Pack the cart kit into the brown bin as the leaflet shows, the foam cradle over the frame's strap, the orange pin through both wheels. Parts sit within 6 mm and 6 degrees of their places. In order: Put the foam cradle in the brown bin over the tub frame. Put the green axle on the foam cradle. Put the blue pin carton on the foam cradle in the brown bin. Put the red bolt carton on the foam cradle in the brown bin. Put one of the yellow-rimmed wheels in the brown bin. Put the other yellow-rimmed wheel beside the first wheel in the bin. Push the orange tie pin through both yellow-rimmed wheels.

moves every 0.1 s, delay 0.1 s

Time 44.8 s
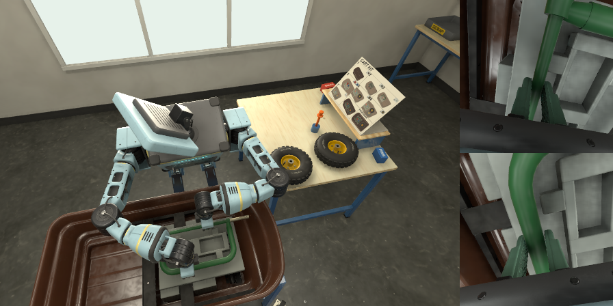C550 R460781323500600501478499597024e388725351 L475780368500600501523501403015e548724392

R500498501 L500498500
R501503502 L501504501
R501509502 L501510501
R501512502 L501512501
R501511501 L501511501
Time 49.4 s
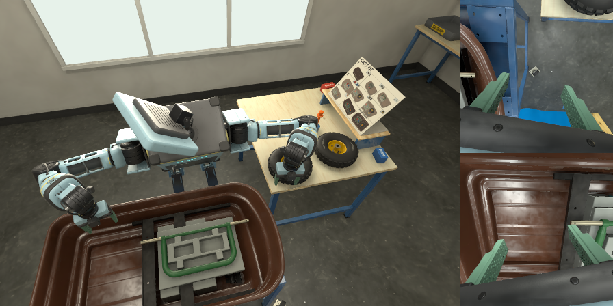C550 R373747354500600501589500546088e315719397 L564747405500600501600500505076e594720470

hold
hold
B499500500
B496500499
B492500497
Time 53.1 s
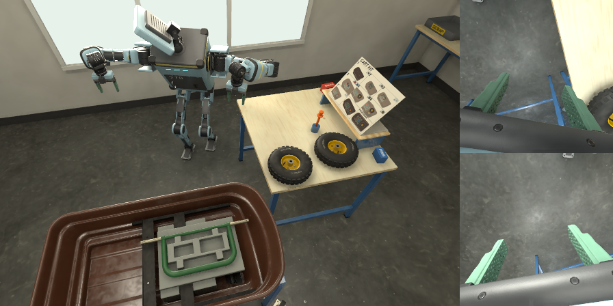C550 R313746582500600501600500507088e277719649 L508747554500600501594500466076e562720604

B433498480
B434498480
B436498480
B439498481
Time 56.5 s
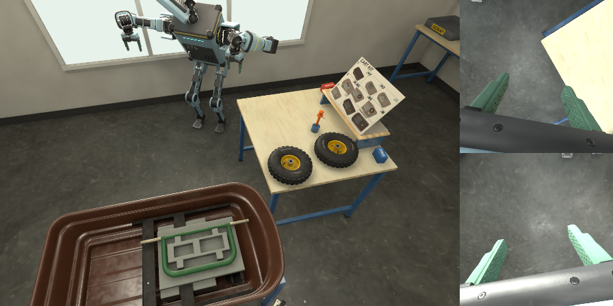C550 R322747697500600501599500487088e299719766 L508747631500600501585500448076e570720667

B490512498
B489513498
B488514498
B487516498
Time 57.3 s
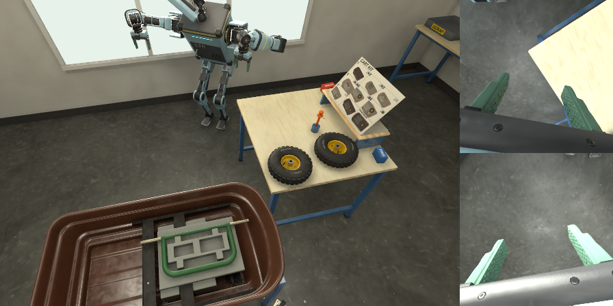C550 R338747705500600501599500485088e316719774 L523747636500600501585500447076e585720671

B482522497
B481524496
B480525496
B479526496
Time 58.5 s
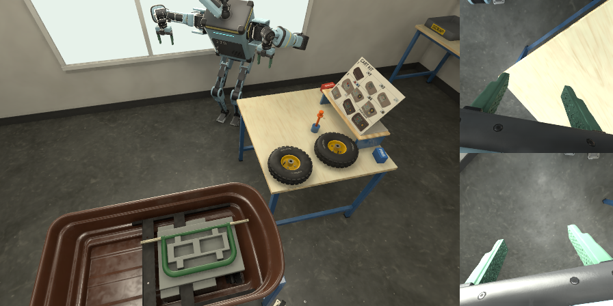C550 R379747723500600501598500482088e357719792 L561747648500600501583500444076e623720680

B472534495
B471535495
B470536494
B470537494
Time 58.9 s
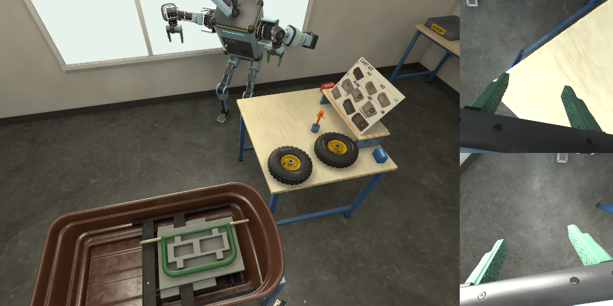C550 R399747732500600501598500480088e380719802 L580747653500600501582500442076e644720685

B469537494
B469538495
B469538495
B468539494
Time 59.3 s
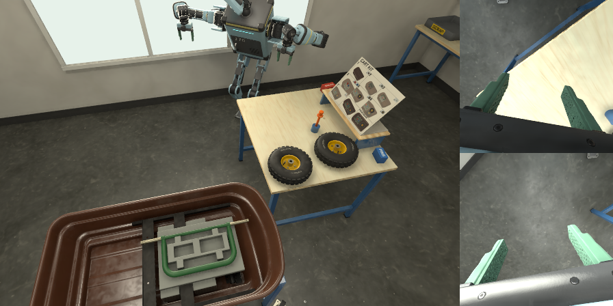C550 R419747740500600501598500478088e402719810 L599747658500600501581500441076e663720688

B468539494
B467540494
B466541494
B466541494
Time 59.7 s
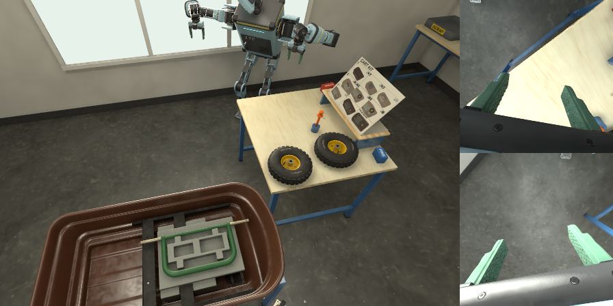C550 R440747748500600501597500476088e424719818 L618747662500600501579500439076e684720692

B467541494
B467541494
B466541493
B466541493
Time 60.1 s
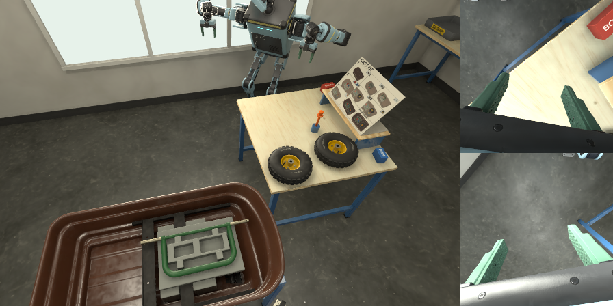C550 R462747756500600501597500475088e447719826 L638747667500600501578501438076e704720695

B466542494
B466541494
B466541494
B466541494
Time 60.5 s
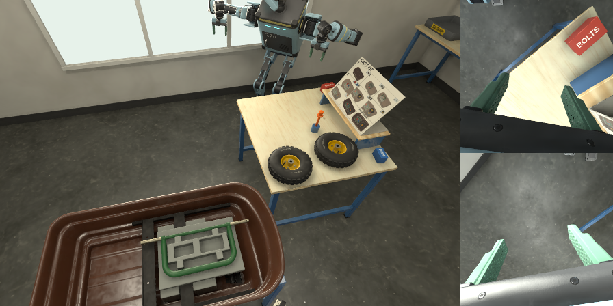C550 R485747763500600501596500473088e471719834 L659747671500600501577501436076e725720698

B466542494
B467541494
B467541494
B466541494
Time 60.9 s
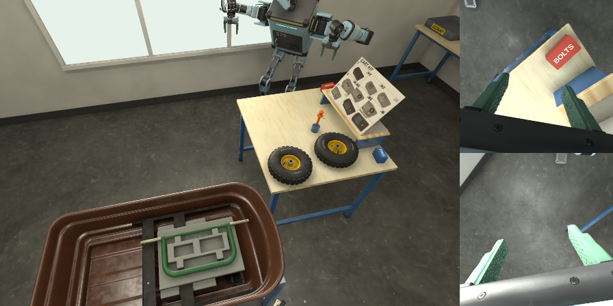C550 R507747770500600501596500471088e494719841 L679747675500600501576501435076e746720700

B467541494
B467540494
B468539494
B468539494
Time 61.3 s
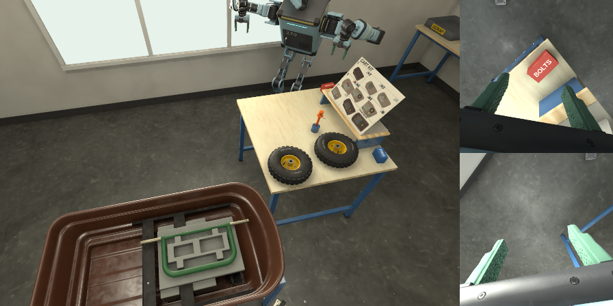C550 R528746776500600501595500469088e517719848 L699747678500600501575501434076e766720702

B468539494
B469538494
B469537494
B470537494
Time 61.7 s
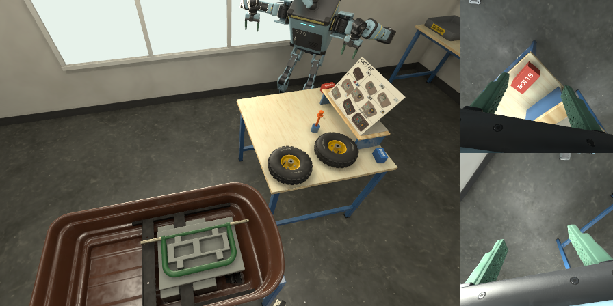C550 R549746782500600501595500468088e539719854 L718747681500600501573501432076e786720704

B470536495
B471535495
B472534495
B473534495
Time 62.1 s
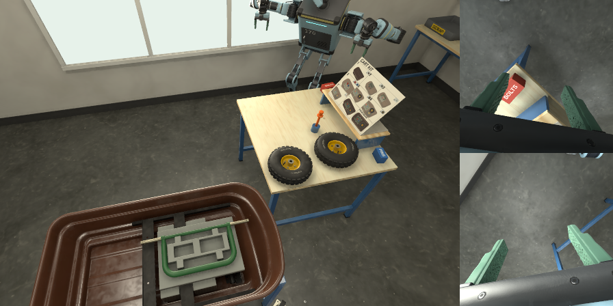C550 R569746787500600501594500466088e560719859 L736747683500600501572501431076e804720705

B473533495
B474532495
B475530495
B475530496
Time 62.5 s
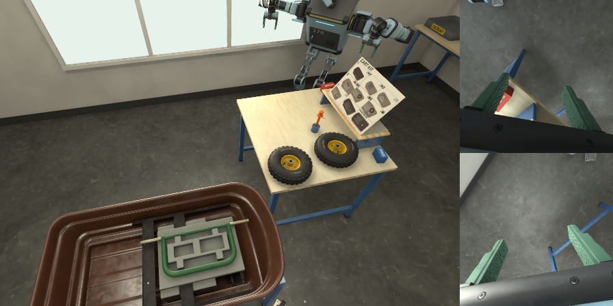C550 R586746791500600501594500465088e578719863 L752747685500600501571501430076e820720706

B476529496
B477528496
B478527496
B479525496
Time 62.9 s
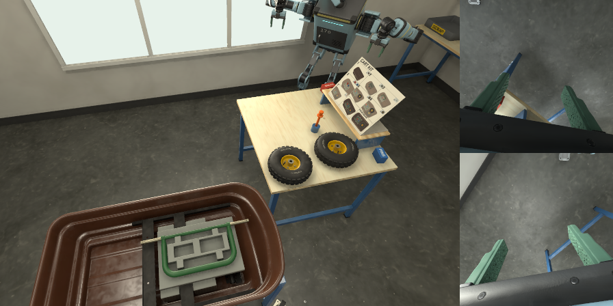C550 R602746795500600501593500464088e595719867 L766747686500600501570501429076e835720706

B480524496
B481523496
B482522497
B483521497
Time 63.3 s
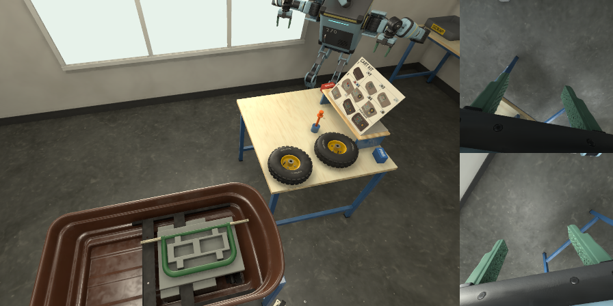C550 R615746798500600501593500462088e608719870 L778747687500600501570501428076e847720707

B484520497
B485519497
B486517498
B487516498
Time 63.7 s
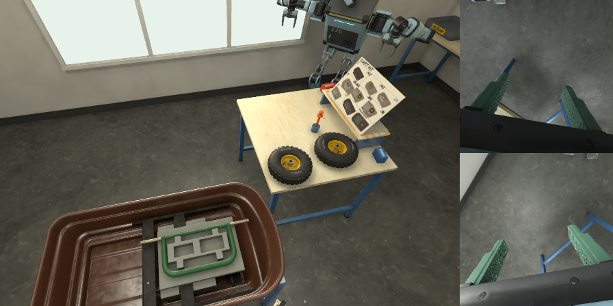C550 R625746800500600501592500462088e619719872 L787747688500600501569501428076e856720707

B488514498
B489513498
B490511498
B492510498
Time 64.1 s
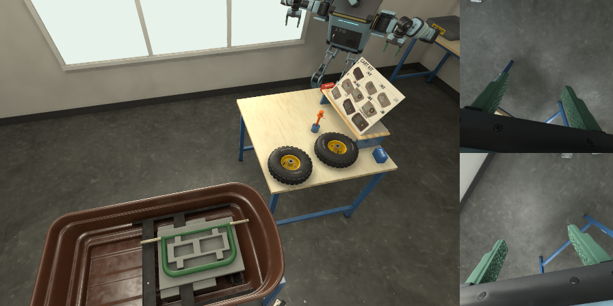C550 R632746801500600501592500461088e627719873 L794747688500600501569501427076e863720707

B493509498
B494508499
B495506499
B496504500
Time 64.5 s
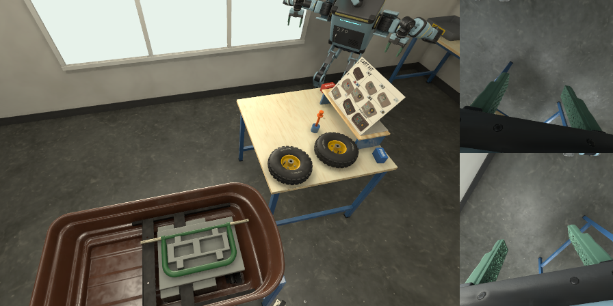C550 R637746802500600501592500461088e632719874 L798747688500600501568501427076e867720707

B497503500
hold
hold
hold
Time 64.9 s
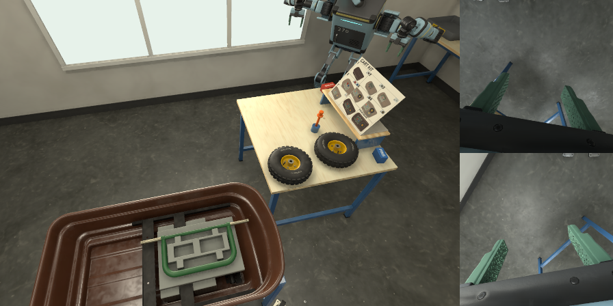C550 R638746802500600501592500461088e633719874 L799747688500600501568501427076e868720707

hold
hold
hold
B501501500
B502503501
